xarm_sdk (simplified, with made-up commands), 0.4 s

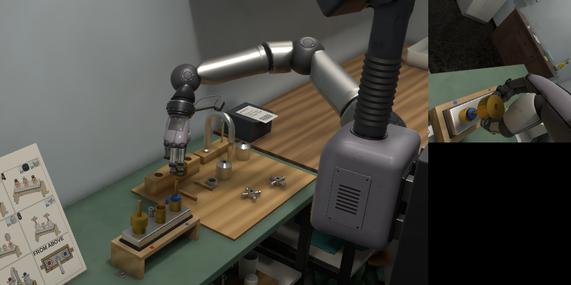R 466 -14 199, -1 -1 -100, -33 94 0, 31, tips 13 17 104, 21 60 105, 5 60 106, -9 36 47. Base. Camera -210 1127 928, 41 -79 -45, -87 -49 7
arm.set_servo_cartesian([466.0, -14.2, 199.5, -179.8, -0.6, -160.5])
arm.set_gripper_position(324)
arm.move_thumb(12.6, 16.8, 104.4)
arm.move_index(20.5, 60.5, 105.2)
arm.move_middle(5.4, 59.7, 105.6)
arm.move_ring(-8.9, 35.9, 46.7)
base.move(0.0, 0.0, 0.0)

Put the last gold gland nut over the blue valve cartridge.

arm.set_servo_cartesian([466.6, -5.6, 194.6, -180.3, -0.2, -158.8])
arm.set_gripper_position(169)
arm.move_thumb(13.7, 32.2, 101.5)
arm.move_index(19.6, 53.1, 103.6)
arm.move_middle(5.1, 52.2, 103.4)
arm.move_ring(-8.9, 36.0, 46.7)
base.move(-0.2, 0.1, 0.0)
